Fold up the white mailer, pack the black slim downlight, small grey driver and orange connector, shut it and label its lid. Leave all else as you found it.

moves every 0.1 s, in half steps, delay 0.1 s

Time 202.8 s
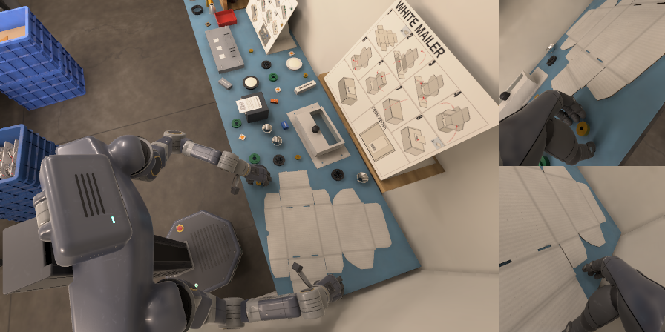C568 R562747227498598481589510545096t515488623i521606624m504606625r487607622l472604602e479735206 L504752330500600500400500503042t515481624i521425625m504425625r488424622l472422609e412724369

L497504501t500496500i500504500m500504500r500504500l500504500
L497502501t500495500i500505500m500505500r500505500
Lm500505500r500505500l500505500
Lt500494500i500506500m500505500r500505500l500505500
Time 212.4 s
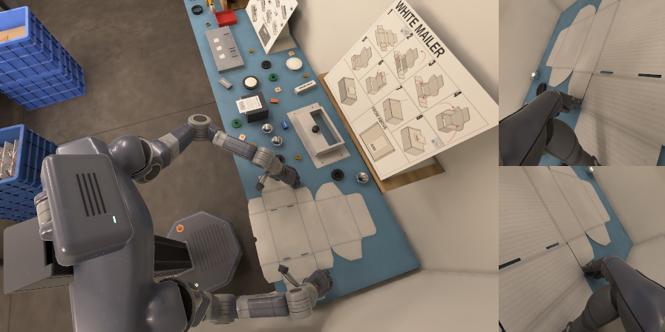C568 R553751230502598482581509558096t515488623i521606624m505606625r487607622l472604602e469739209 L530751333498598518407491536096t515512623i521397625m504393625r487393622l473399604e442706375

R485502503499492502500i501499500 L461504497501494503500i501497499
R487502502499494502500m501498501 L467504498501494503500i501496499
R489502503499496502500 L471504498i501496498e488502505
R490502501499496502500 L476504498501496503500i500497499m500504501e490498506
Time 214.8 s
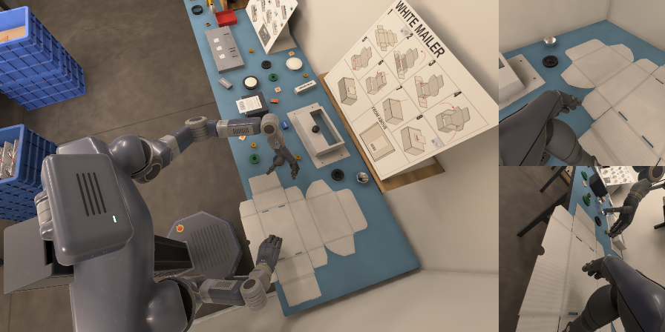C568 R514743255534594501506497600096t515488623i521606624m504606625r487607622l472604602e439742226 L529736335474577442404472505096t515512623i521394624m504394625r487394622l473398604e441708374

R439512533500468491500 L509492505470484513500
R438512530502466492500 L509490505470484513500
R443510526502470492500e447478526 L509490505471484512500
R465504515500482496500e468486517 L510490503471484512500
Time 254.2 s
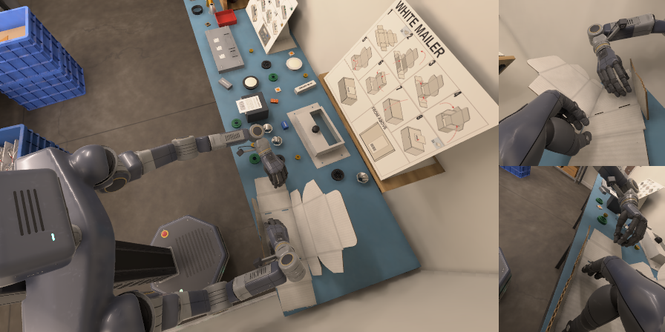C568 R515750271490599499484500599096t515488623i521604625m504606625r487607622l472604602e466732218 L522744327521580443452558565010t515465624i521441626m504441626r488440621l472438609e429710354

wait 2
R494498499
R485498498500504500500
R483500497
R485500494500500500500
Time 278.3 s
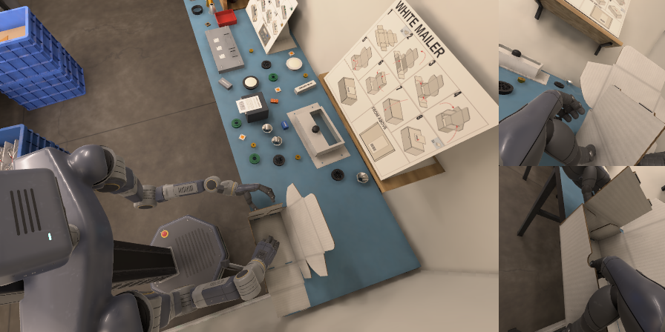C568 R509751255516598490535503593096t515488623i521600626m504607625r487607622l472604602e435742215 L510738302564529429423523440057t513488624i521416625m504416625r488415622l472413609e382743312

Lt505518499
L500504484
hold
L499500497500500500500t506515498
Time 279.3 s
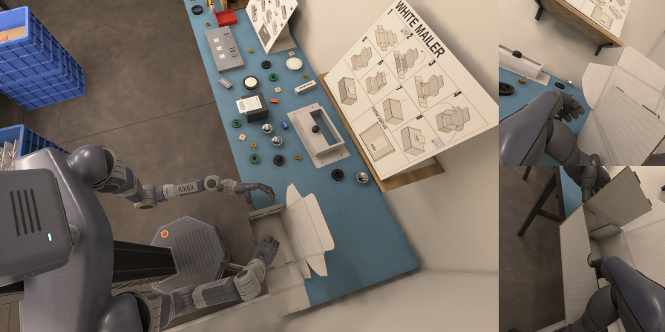C568 R509751255516598490535503594096t515488623i521600626m504607625r487607622l472604602e435742215 L510738303564529429423523441068t515499623i521416625m504416625r488415622l472413609e382743312

Lt505495500
Lt504495500
Lt502496500
Lt500498500i500498500m500498500r500498500l500499500
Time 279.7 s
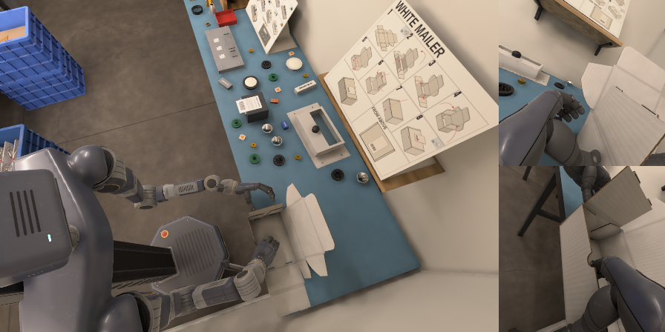C568 R509751255516598490535503594096t515488623i521600626m504607625r487607622l472604602e435742215 L510738303564530429423524441063t518494623i521416625m504416625r488415622l472413609e383743312

L500500500t500506500i500492500m500492500r500492500l501496499
Lt499507501l501496499
Lt499507501l500495498
Lt498505500
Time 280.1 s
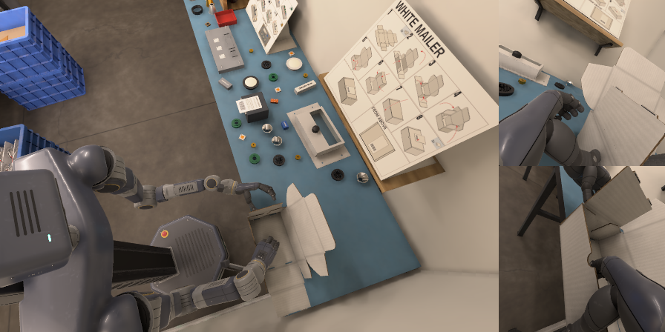C568 R509751255516598490535503594096t515488623i521600626m504607625r487607622l472604602e435742215 L510738303564529429423523441071t518496624i521409625m504410625r488409622l473409609e383743312

hold
Lt498503500
Rt500500499
hold
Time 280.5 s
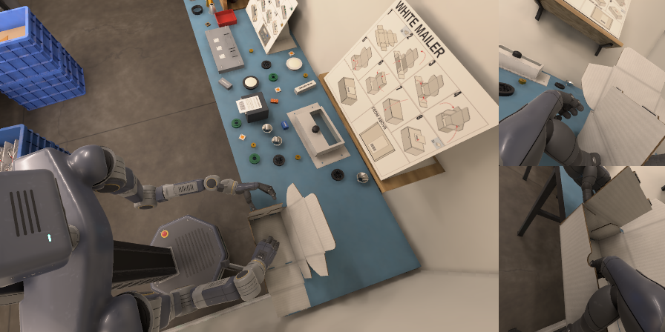C568 R509751255516598490535503594096t515488623i521600626m504607625r487607622l472604602e435742215 L510738303564529429423523441075t516498624i521408625m504408625r488408622l473409609e383743312

hold
Rt500501500
Rt500502501
Rt500500501
Rt500499501
hold
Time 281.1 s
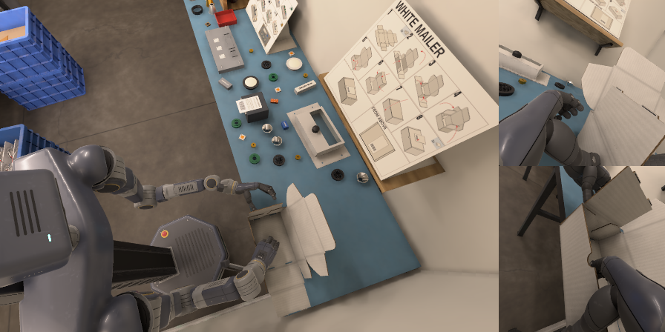C568 R509751255516598490535503594096t515489623i521600626m504607625r487607622l472604602e435742215 L510738303564529429423523441075t515499624i521408625m504408625r488408622l473409609e383743312

hold
hold
Lt500496500i500505500m500505500r500505500l499504501
hold
Lt500495500i500505500m500505500r500505500l499502500
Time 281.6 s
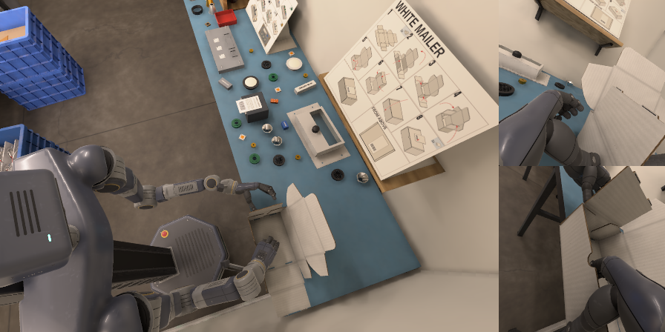C568 R509751255516598490535503594096t515488623i521601626m504607625r487607622l472604602e435742215 L510738303564529429423523441074t515498624i521409625m504409625r488409622l473411609e383743312

Rt499500500 Lt500495500i500504500m500504500r500504500l499498499
Lt500495500
Lt501492500i500504500m500502500l499496498
Lt502482498i500510499m500505499l499496498
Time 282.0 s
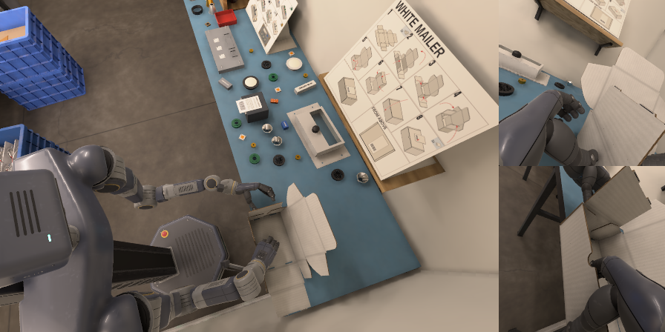C568 R509751255516598490535503594096t515488623i521601626m504607625r487607622l472604602e435742215 L510738303564530429423523441062t514492624i521415625m504415625r488415622l473417611e382743312

Lt501500500i500499500m500500499
Lt500506500m500499500
Lt500512501
Ri504491502 Lt501509500
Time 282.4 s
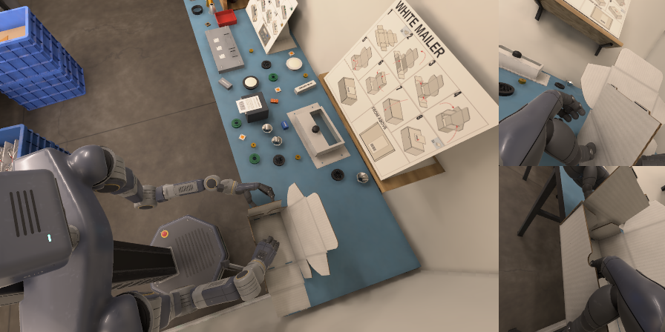C568 R509751255516598490535503594096t515488623i521601626m504607625r487607622l472604602e435742215 L510738303564529429423523441053t515485624i521417625m504417625r488415622l473417611e382743312

Lt501507500
hold
hold
Lt501502500
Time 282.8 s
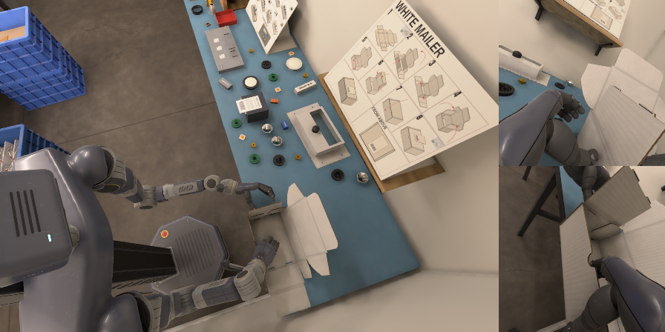C568 R509751255516598490535503594096t515488623i521601626m504607625r487607622l472604602e435742215 L510738303564529429423523441062t515493624i521416625m504416625r488415622l473416611e383743312

L503502495t501504500i500498500m500497500r500497500l499495499
L506506485496502502500
L508508482495504504500t501507500i500496500m500495500r500495500l499493498
L512508484495504504500r500497500
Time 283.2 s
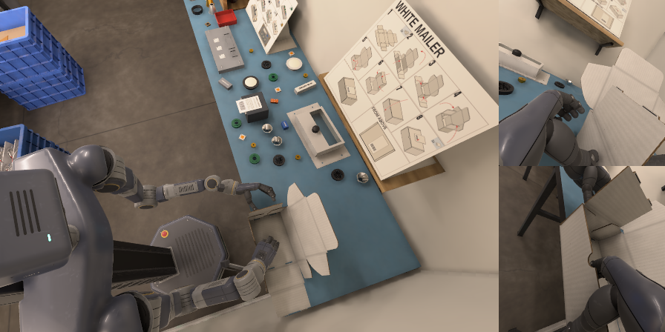C568 R509751255516598490535503593096t515488623i521600626m504607625r487607622l472604602e435742215 L511738303563529428422522441065t515494624i521414625m504414625r488413622l473412610e383743312

Rt501500500 L516508484498504503500t502510500i500495500m500495500r500496500l500495498
L516510484498502503500t502510499r500497500
Ri505492502 L516510484498502503500t502511499i500495500m500495500r500495500l500496498
L515508486496500502500t503510499
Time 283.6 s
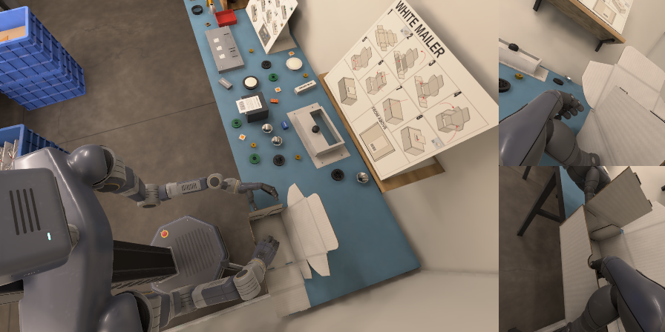C568 R509751255516598490536503593096t516488623i520598626m504607625r487607622l472604602e435742215 L513739303560529425420518443078t514501624i521408625m504407625r488407622l473409608e387743313

Rt499501500 L515508486495500504500t503511499i500495500m500495500r500495500l499493497
Ri506494501 L515508486t504508499m500497500
L518508485498502503500t505508499i500495500m500496500r500495500l499493497
Ri506496501 L522508485497508505500t506505499i500497500m500497500r500497500
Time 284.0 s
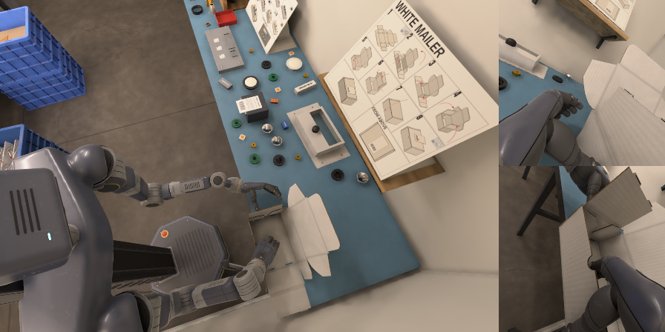C568 R509751255517598490536503593096t515489623i520597626m504607625r487607622l472604602e435742215 L515739303558528424419515444092t512510623i521403625m504403625r488402622l473404607e389742314

L530508485496512507500t506505499i500496500m500495500r500496500l499495497
Rt500501500 L537508487498518508500t507502499
Rt500499500 L542506487500524509500t507498501i500498500m500497500r500497500l500497498
Ri507496501 L539504488499526511500t507492503
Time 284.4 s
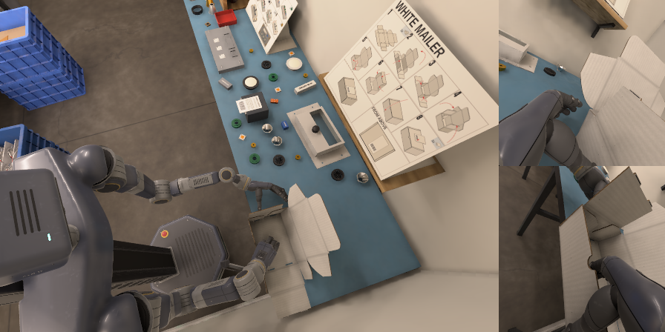C568 R509751254517598490536503593096t515489623i520598626m504607625r487607622l472604602e435742215 L521741302545529416411509456096t514521620i521397625m504398625r487398622l472401605e398741317

Ri507497501 L535504488499528511500t506490504
L530506487499530511500t506488504
Ri507497500 L524506486499530511500t502487505i500501500m500501500r500501500l499498499
Ri507497500 L513504485499530511500t501485505
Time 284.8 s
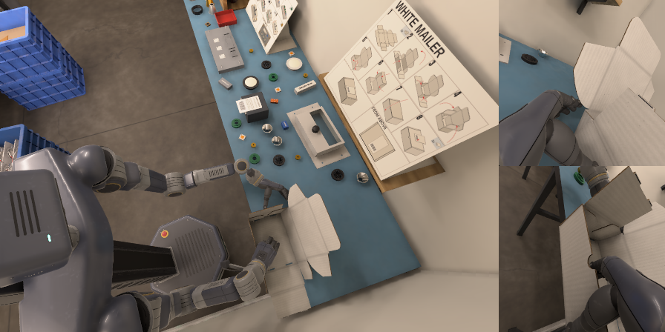C568 R509751254516598490536504593096t515487623i521598626m504607625r487607622l472604602e435742215 L526742300520531407402502479096t517519621i521398626m504397625r487397622l473401605e414736324

Rt500501500i507498500 L507504483499530511500t499487504r500503500l499499500
Ri507497501 L505506482499530511500t499481505i500499500m500502501
L501504482500526509500t500468505i500506501m500507501
Ri507496501 L486502485t501452502i499515502m500511500
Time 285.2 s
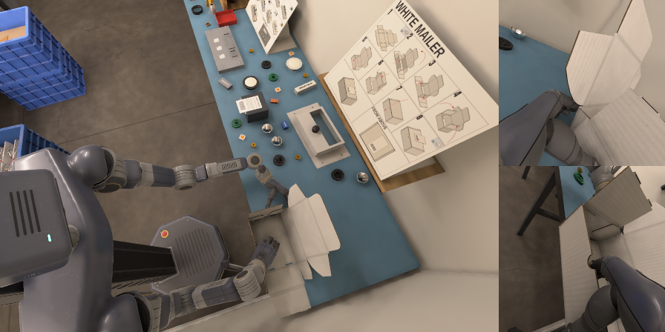C568 R509751254517598490536503593096t515488623i521598626m504607625r487607622l472604602e435742215 L526743296493530405400493505093t515510624i521404627m504401626r487399622l472400605e429726329

L476502486t502454501i499515502m500509500
Ri506496501 L470504483500498500500t501501499i500491497m500495499
Ri506495501 L473504475t502510498i501486496
L472506468t502516498i501487496
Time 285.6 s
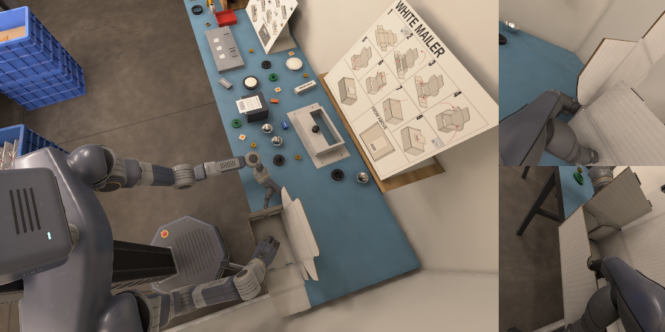C568 R509751255517598490536503593096t515488623i521597626m504607625r487607622l472604602e435742215 L520742295491530405401492507083t512500625i521402626m504402625r487400622l472400605e424729329

Ri506495501 L473502471t504511498i501495499
Ri506495502 L481502473500496500500t505507499i500501500
Ri505494502 L493502475501494498500t507506499i500500501m501499501r500497500l500498499
R495526497489498507500i505498501 L501502482499488497500i500500501
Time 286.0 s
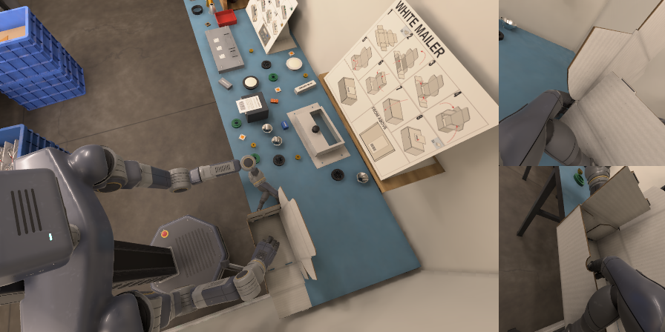C568 R509751255517598490535503594096t515488623i522595627m504607625r487607622l472604602e435742215 L517742293493530405400493505096t510512622i521397624m504399625r487399622l472400605e420732327

Ri504500500 L503502490499482497500t510502500i500499500m500497500r500496500l500497498
Rt499500499i504502499 L500500496500478496500t511499501l500498499
Ri503504498 L499500497501474494500t512497502
Rt499501500i503505499 L496500500500466496500t512495502
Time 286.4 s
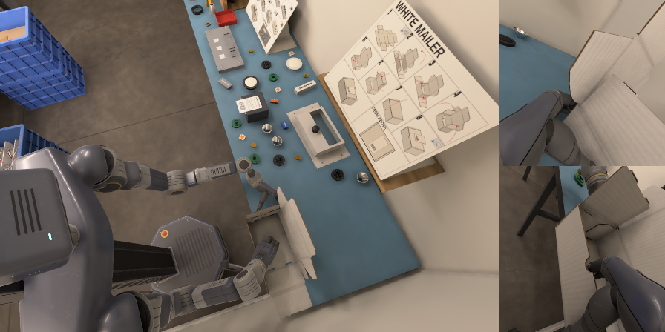C568 R508751255516598491535503594096t515488622i523595627m504607625r487607622l472604602e435742215 L518742294505531405400496494096t511518621i521396625m504396625r487395622l472398604e415735325

Rt500504501i503503499 L492500502500460496500t512493503
Rt500505502i503503500 L488498500500458496500t513491504
Ri503505498 L489498499502458497500t513490504
L489498496502458497500t514489504
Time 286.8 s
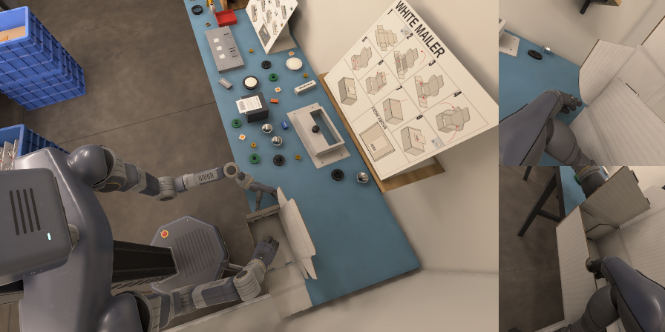C568 R508751255516598490535503594095t515491623i522595627m504607625r487607622l472604602e435742215 L517742298530531410405500468096t512517621i521396625m504396625r487395622l472397603e404740320

Rt500500499i502505499 L488498493500460496500t507493503i500503501m500501500r500503500l500502501
Rt500498500i503502501 L490496490500468496500t503488504i500507502m500503501
Rt500496499i503500501 L492498491501474494500t502479505i500512503m500506501r500505500l500503502
Rt500496500i504500500 L492500491501476494500t503464505i499518503m500510501
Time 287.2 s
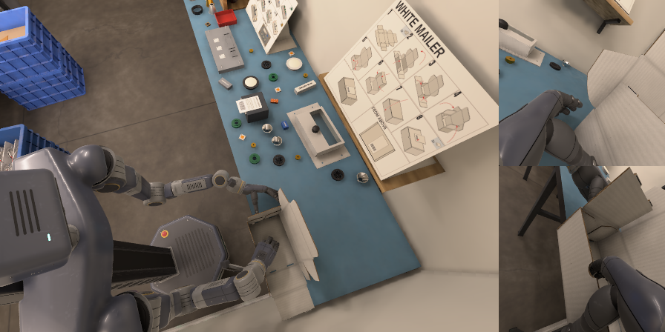C568 R508751254516598490535504593096t515491624i520599626m504607625r487607622l472604602e435742215 L515741300551531420415504448096t511512623i521401626m504398626r487398622l472399604e392742315

Ri505501499 L493502489502480497500t504462504i499517501m500510500r500505500l500504502
R496524500 L496502486502486497500t506457500i499517499m500510499
L500504488500490496500t507475498i500509498r500505500l500503502
L500504491t505523498i501496498m500502500r500513500l500505502
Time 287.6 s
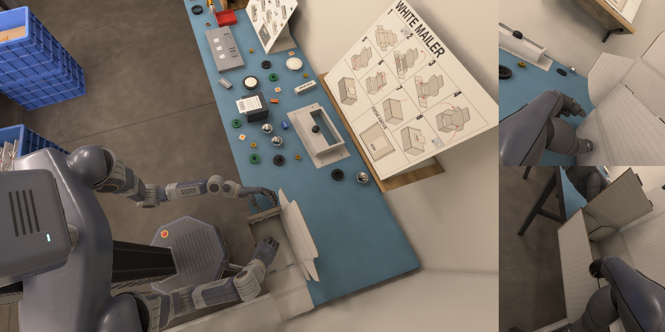C568 R508751254516598490536504593096t515488623i519600625m504607625r487607622l472604602e435742215 L512741299560531426421508439039t512471626i520423627m504410625r488403622l473404607e386743313

Ri506498501 L499502495499498497500t503515498i501501498m500515500r500518500l500518503
Ri506496501 L495500493499500497500t503525497i501494499m500506500r500509500l499506502
Ri506496501 L495502488501500498500t504518497i500498499m500504499r500503500l500505500
Ri506496501 L495502488502500497500t504526498i500490500m500492500r500493500l500494499
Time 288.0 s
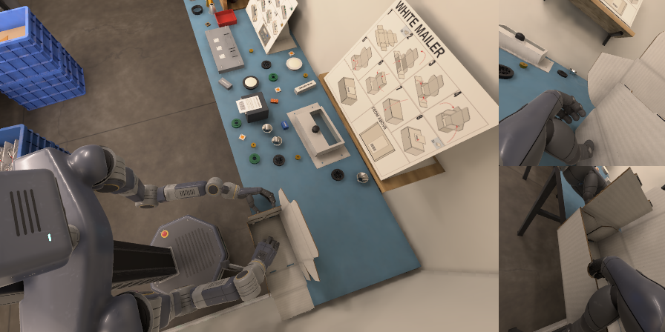C568 R509751254516598490536503593096t515488623i520599625m504607625r487607622l472604602e435742215 L512740299562529427422509438046t514481623i521420625m504420625r488418622l472415610e384743312

Ri505494502 L495502488t503520499i500496500m500496500r500496500l500498500
Ri505493502 L495502485t504518500l500498500
Ri505493502 L494500483503502495500t502508502i500501500r500501500l500501500
L495498481511504488500t502495503i500506500m500503500
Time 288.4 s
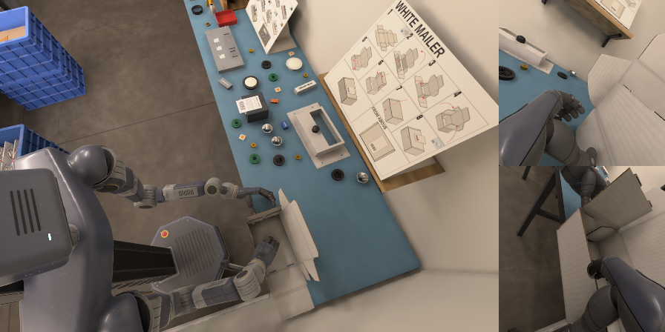C568 R509751255517598490536503593096t515487623i520598626m504607625r487607622l472604602e435742215 L511740299563529427423512438060t514490622i521415625m504415625r487414622l472412609e383743312

L498498480514506487500t503483501i500512499m500506499
Ri506494502 L501500482509504492500t503476498i500515499m500508499
Rt500501500i506493502 L505502487502500497500t502508501i500494500m500498500
Lt502519502i500489501
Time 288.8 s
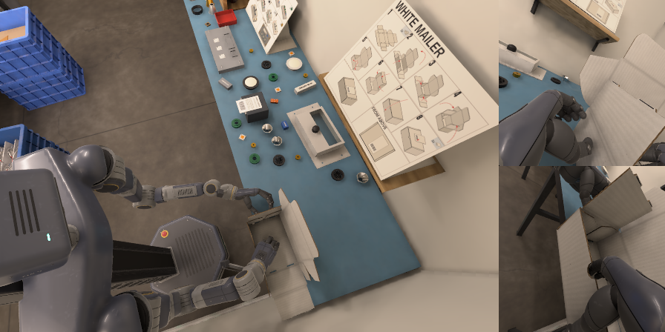C568 R509751254517598490536503593096t515488623i520598626m504607625r487607622l472604602e435742215 L510739297562529427422522442031t514471622i521428625m504422624r488415622l472413609e382743312

Ri506493501 Lt503526502
Rt499501500i506494501 Lt504526500
Rt500503500i506496501 Lt504525500
Rt500504501 Lt505524499
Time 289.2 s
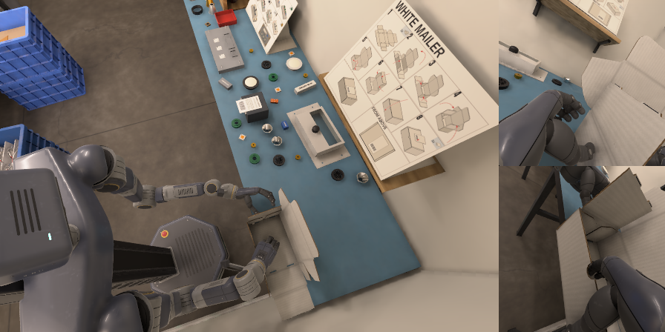C568 R509751255517598490536503593096t515489623i520597626m504607625r487607622l472604602e435742215 L510739298563529428423522441053t513484624i521416626m504416625r488415622l472413609e382743312

Lt506522499
Ri506497501 Lt506522498
Lt507521498
Ri507498500
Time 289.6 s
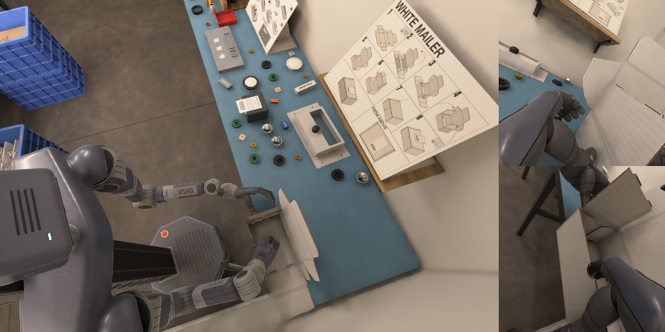C568 R509751255517598490536503593095t516492623i520597627m504607625r487607622l472604602e435742215 L510739299563529428423522441059t513490624i521416626m504416625r488415622l472413609e382743312

Ri507499500 Lt508518498
Ri507500500 Lt508515498
Lt508513498
Lt509511499
Ri507500500 Lt509509499
Lt510507499
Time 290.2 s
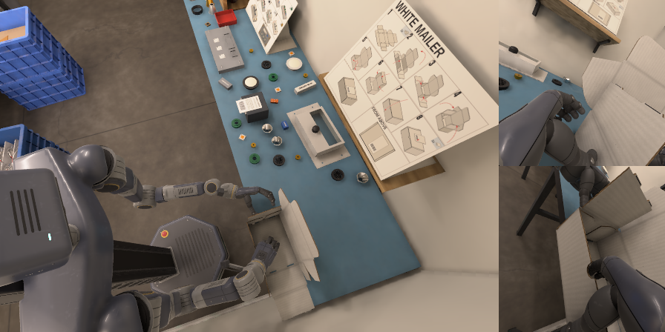C568 R509751254517598490536503593095t516492624i521598626m504607625r487607622l472604602e435742215 L510739299563529428422522441061t513492623i521416626m504416625r488415622l472413609e382743312

Ri507501500 Lt510508499
Lt510509499
L501502482
Rt499500499 Lt510508500
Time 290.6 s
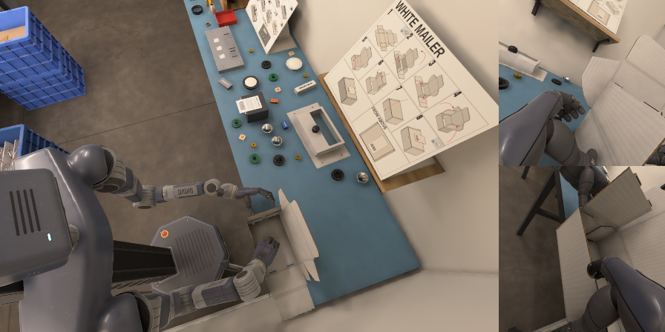C568 R509751254517598490536503593095t516492624i521598626m504607625r487607622l472604602e435742215 L510739298563529428422522442062t514493621i521416626m504416625r488415622l472413609e382743312

Ri507501499
Ri507502499 Lt510507501
Rt500500501i507503499 Lt509506501
Ri506500501
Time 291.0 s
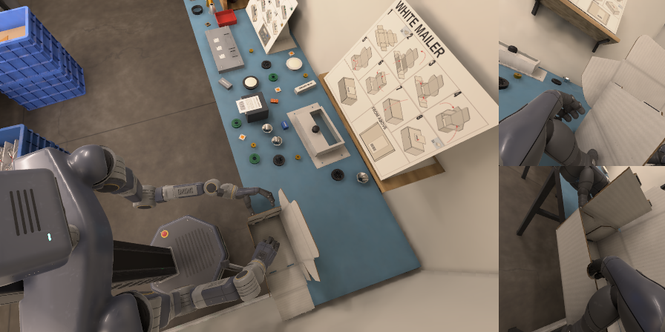C568 R509751254517598490536503593095t515492623i521598626m504607625r487607622l472604602e435742215 L510739298562529428422522442062t515493622i521416626m504416625r488415622l472413609e382743312

Ri506499501 Lt509505500
Rt500501500i507501500
Rt500500499i507502499 Lt508505500
Ri507503499 L502500485501500498500t508504501
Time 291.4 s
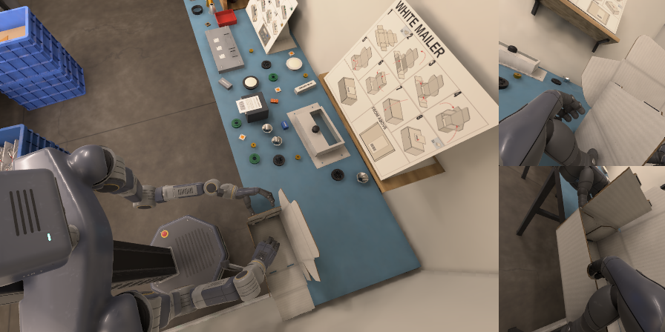C568 R509751254517598490536503593095t515493624i521597626m504607625r487607622l472604602e435742215 L510739298562529428422522442062t515493622i521416626m504416625r488415622l472413609e382743312

L501496482511502488500
Rt500501501 L502492480521506480500t508503501
Rt500498501i507502500 L501490478526508475500
Rt500496500 L501488478525508473500t507503500
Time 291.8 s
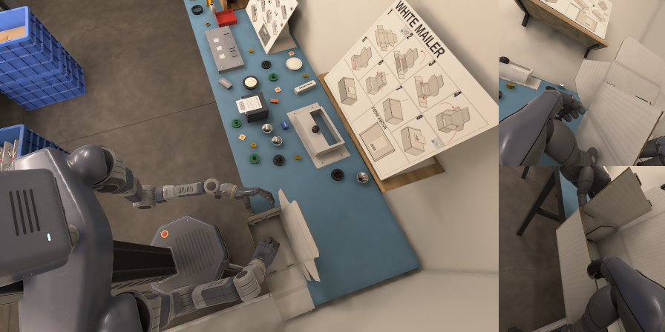C568 R509751254517598490536504593095t515492623i521598626m504607625r487607622l472604602e435742215 L510738297563531429423537448060t515491622i521416626m504416625r488415622l472413609e382743312

Rt500496499 L501490478525508473500
L501488478527508474500t507503501
L500488479527508474500t506502501
Ri507503499 L500488479525508473500t506501501
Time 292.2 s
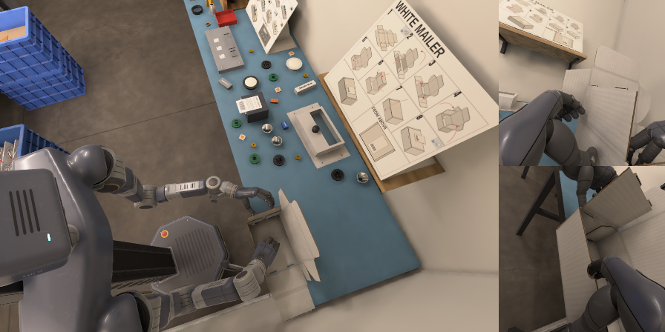C568 R509751254517598490536503593096t516488623i521598626m504607625r487607622l472604602e435742215 L509735296564533431429560463059t516490622i521416626m504416625r488415622l472413609e383743312

L500488479525508473500t506501501
Rt499500500 L500488479527508474500t506500501
Rt499500499 L501490478528510479500t506499501
Ri506502500 L502492476531512483500
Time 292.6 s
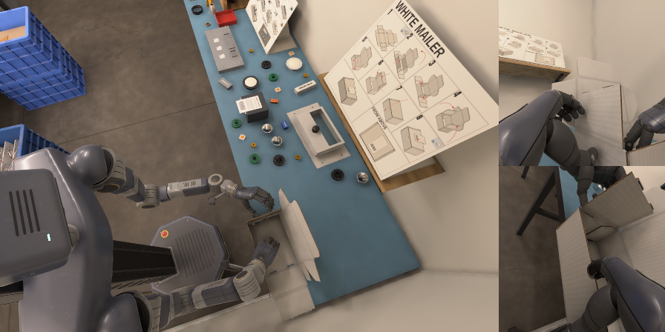C568 R509751254517598490536504593096t515487623i521598626m504607625r487607622l472604602e435742215 L508733294566535433440578482060t516491623i521416626m504416625r488415622l472413609e385743312

Ri506501500 L502494476531512486500
Rt500502501 L500496475531512486500t505497501
Rt500501501i507502499 L500498475534512485500
Rt500500501i507502500 L500498475534514485500
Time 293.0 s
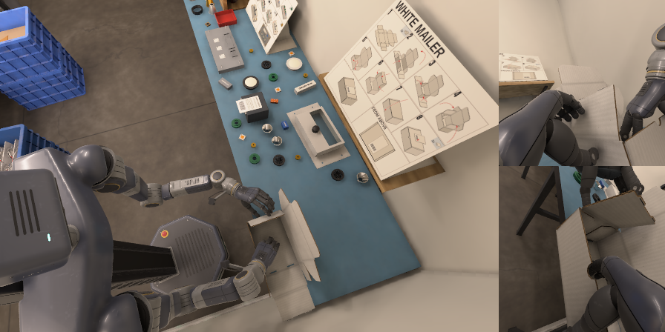C568 R509751254517598490536504593096t515488622i521598626m504607625r487607622l472604602e435742215 L508732292564544437448585507061t516491624i520415626m504416625r488415622l472413609e389742314

Ri506500500 L500498475533514487500t504496501
Ri506499501 L500500477533514487500t503496501
Ri507500500 L501502478534514489500t503495501
L503502479533514494500i501501499
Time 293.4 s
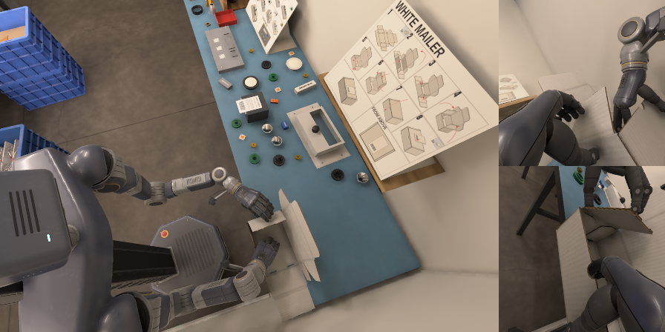C568 R509751254517598490536503593096t515487623i521598626m504607625r487607622l472604602e435742215 L507731289563553444459585534061t517492624i520415626m504416625r488415622l472413609e393742315

Rt501501500 L504504481533514498500t502494500
Ri506499500 L504506481534514501500t500496500i501501500r500504500l500504500
Ri506498501 L505508482536514502500t499492500i500503501m500502500r500506500l500506500
Ri506497502 L506508481537514500500i500504501
